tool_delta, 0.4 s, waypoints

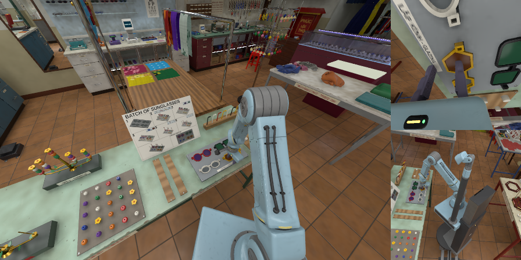R 210 693 442, 0 100 1, -49 -1 87, 40. Base. Head 15 46. Camera 713, 0 72 70, 100 0 0

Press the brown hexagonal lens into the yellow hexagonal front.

R500500515500500500500 B500500500 E499500
